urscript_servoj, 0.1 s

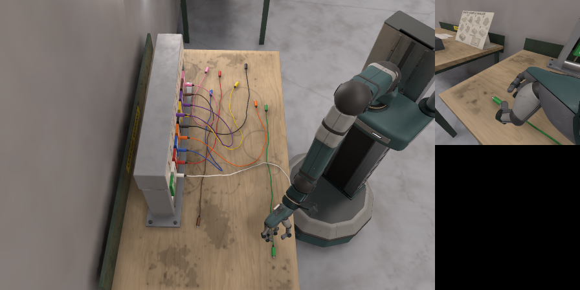R joints -7 56 112 -38 48, 641 106 52, 31 49 -82, 87 -49 3, 15, tips 17 26 106, 17 68 108, 6 44 74. Torso joints 703. Base. Camera 1082 281 1340, -36 -40 -84, -74 67 0
servoj([-0.1209, 0.9696, 1.9476, -0.6608, 0.8354])
rq_move(215)
set_thumb([0.017, 0.026, 0.106])
set_index([0.017, 0.068, 0.108])
set_middle([0.006, 0.044, 0.074])
set_torso([0.703])
set_base([0.000, 0.000, 0.0000])

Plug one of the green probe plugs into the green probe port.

servoj([-0.1426, 0.9870, 1.9527, -0.7002, 0.9125])
set_base([0.000, 0.000, -0.0003])
